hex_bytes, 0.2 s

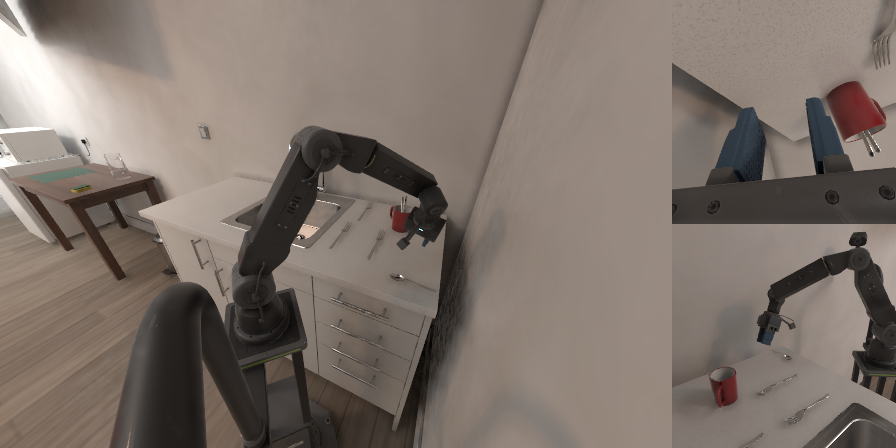R 266 391 602, 12 87 47, -80 -20 57, 37. Camera 502, 0 50 87, 100 0 0

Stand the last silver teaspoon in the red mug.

8EE75D7DD8F99603DA9BE
